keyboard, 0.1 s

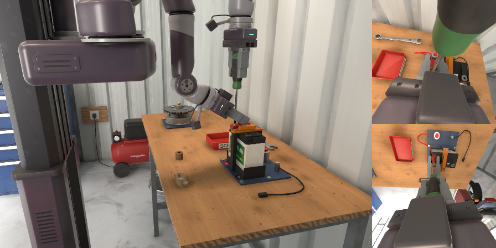R 152 96 779, -1 100 -1, 46 -1 -89, 30. L 174 240 784, 82 54 21, 25 1 -97, 21. Base. Camera 395, 0 31 95, 100 1 0

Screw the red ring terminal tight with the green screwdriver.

R> d1 e12 x30
